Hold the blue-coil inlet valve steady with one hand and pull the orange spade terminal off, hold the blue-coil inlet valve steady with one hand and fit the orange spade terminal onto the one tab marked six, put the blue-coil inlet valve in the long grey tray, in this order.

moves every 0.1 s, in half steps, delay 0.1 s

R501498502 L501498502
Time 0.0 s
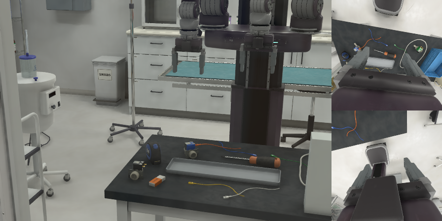C518 R517600675500600499404500527094e528477699 L577592642500600501596500473094e605480677

L501498502 B505498500
B516492500
B529485500
B539480499
B543478499
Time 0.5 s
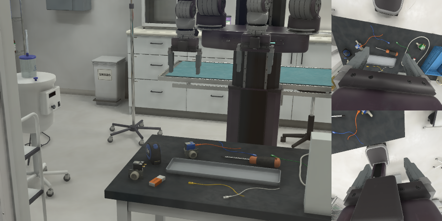C518 R509599667499600499404500527094e519477689 L569591634500600500596500473094e596480667

B540479500
B531484500
B517492500
hold
hold
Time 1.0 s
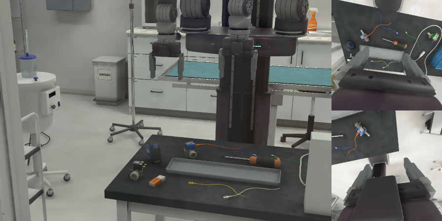C518 R497600655500600500404500527094e509477679 L557592621501600501596500473094e586479657

hold
hold
hold
hold
hold
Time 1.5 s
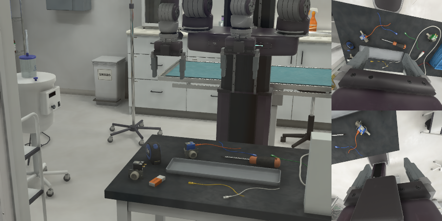C518 R498600654500600500404500527094e509477678 L558592621501600501596500473094e586480656

hold
hold
R503500501500498500460 L501500502501498502460
R505508488498486496460 L492514502505486504460
R508516477494472494464 L485526506509472509460
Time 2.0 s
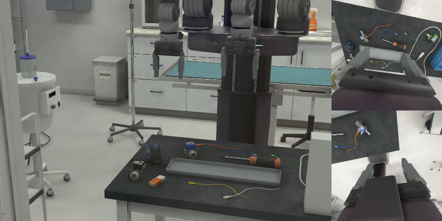C518 R499600654501600499403501522054e509478678 L558593622499600502597502477061e586481655

R510518476493464495500 L483530507511468512460
R513518477493464495500 L484528509509466513467
R513518477493466492500 L485528510509466513500
R513518477493466492500 L484528509511466512500
R511518478492464493500 L483530507511466512500
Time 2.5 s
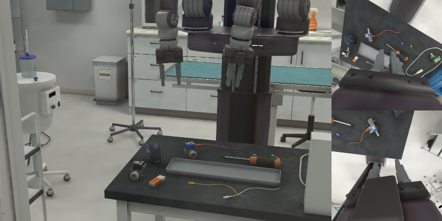C518 R501606647508600495401507489046e507484673 L552601624486599510599513510019e584487650

R510518476492464493500 L483530507509468513500
R512516475493466495500 L483528507509468513500
R513516477494466494500 L483528507511466512500
R511518478493466492500 L483528507509466513500
R511518478492466493500 L483528507509466513500
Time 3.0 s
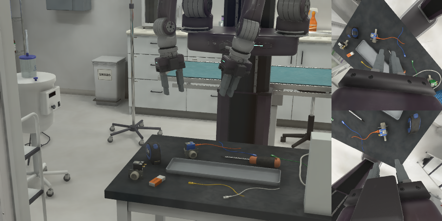C518 R504612640516598494411512456046e506491670 L547610625472595512588520542019e583494646

R511516478493464495500 L485528506511466512500
R512518480493464495500 L484528504509466513500
R511518478493466492500 L484528504509466513500
R512518480493466492500 L487528505509466513500
R510520481493466495500 L488528502509466513500
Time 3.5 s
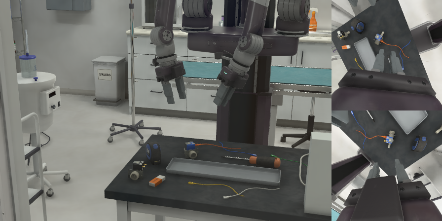C518 R507617634525597495432514428046e504499665 L542618626458590510568523570019e583503644

R510520481493466495500 L488528502509466513500
R511520483492466493500 L489530504509466513500
R509522484492466493500 L489530504509468513500
R509522484494466494500 L489528501511468512500
R509522484494466494500 L489528501511466512500
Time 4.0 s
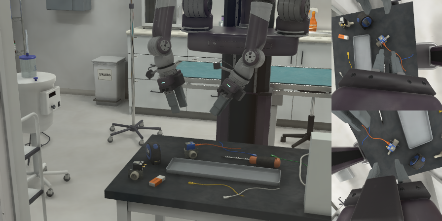C518 R509624629532595499460513409046e503509660 L539627626446584504540521589019e584513644

R507524485492466493500 L489530501509466513500
R507526487492466493500 L492532502509466513500
R508526489493466495500 L494530501509466513500
R509524491493466495500 L494530501509466513500
R508524489494466494500 L494530501509466513500
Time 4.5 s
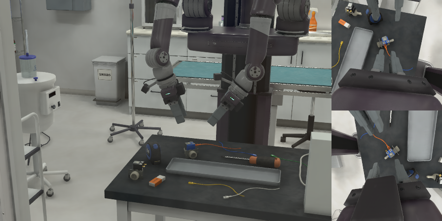C518 R511631625537593505493508401046e503519656 L536636626438578493507514599019e583524645

R507526487494466494500 L493530499508466511500
R506528490492466493500 L493530499508466511500
R506526490492468493500 L494532501511466512500
R506526490493466495500 L494530501511466512500
R506524490493468495500 L496528502508468511500
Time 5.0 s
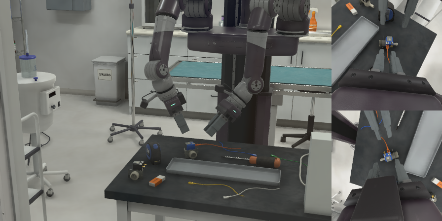C518 R512639621540591513527502404046e503531652 L534645626434572480474503596019e581535648

R504514495495482496500 L498516501504480507500
L499504503
R502498504
hold
L503498501
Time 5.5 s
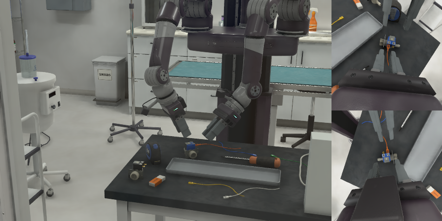C518 R513641620540590515535500406046e503534651 L533648626434571475465500594019e579538649

hold
R503498501
R503496501
hold
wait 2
R514516508 L496512502
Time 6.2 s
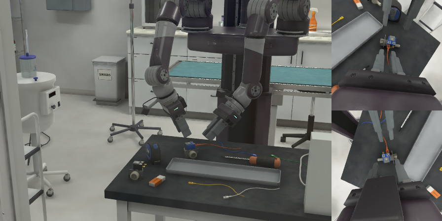C518 R513641620540590515534500406046e504534651 L533648626434571475465500594019e580538649

R526534513 L491524505
R527540512 L490524503500502500500
R525536509 L491518500
R518530508 L491512500
R513522507 L492508498
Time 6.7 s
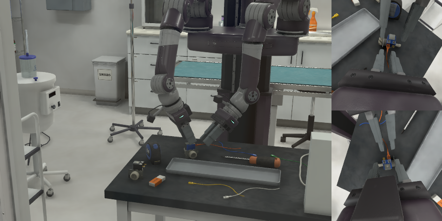C518 R519650623540590515535500406046e507541651 L531653626434571476466500594019e578544649

R507510505 L496504500
R504502503
hold
hold
hold
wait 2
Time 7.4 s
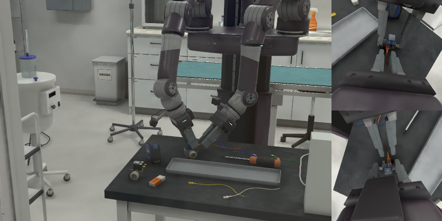C518 R520653623540590514534500406046e507542651 L530654625434571476466500594019e577545649

L503496501
hold
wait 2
R501498502501500502460 L497504499
R501498502501500502460 L492508498
R503498501500500500460 L493508499
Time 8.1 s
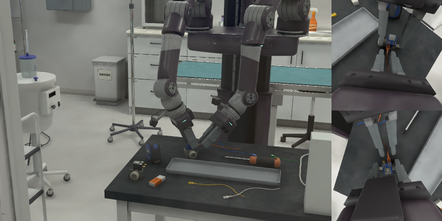C518 R520653623540591515535500406029e507542651 L529655625434571476466500594019e577546649

R503498501500500500490 L495506498
R501500502500500500490 L495504498
R501500502500500500490 L496502500
L498502501
R501502502 L498502501
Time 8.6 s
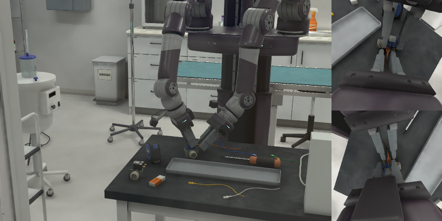C518 R520653623540591515535500406027e507542651 L527657624434571476466500594019e576548650

hold
hold
hold
L500498500500500500481
L497498499
hold
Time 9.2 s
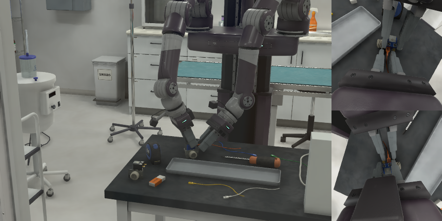C518 R520653623540591515535500406027e507542651 L527657624434571476466500594009e576548650

L500498500
L505498502
L511498503
L515500507
L520500507
L523500508
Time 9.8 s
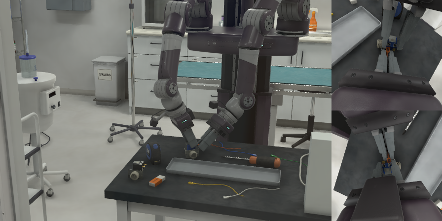C518 R520653623540590515535500406027e508542651 L528657624433570476466501594008e577548649

L524500510
R493504499499500503500 L526500511
L526502511
L524502510
hold
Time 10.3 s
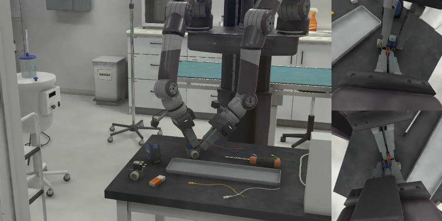C518 R521652623541590515535500406027e507542651 L529657625433570476467501594009e578548649

hold
hold
hold
L501498502
L499498503
L495498507
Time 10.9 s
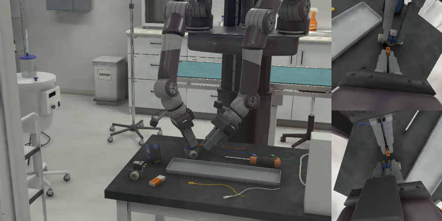C518 R520653623540590515535500406027e507542651 L532657626434571476466500594008e578548649

L490498510
L490496510
L490496510
L491498512
L493498508
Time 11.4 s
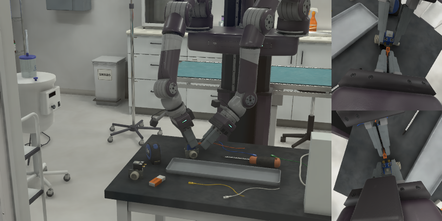C518 R520653623540590515535500406027e507542651 L529657628434571476466500594008e576548651

L497498504
hold
hold
L498500501
hold
hold
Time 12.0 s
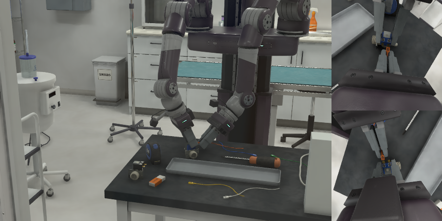C518 R520653623540590515535500406027e507542651 L528657629434571476466500594008e576548652

L498498501
L497498499
L497498499
L496498500
L493498499
L492498498
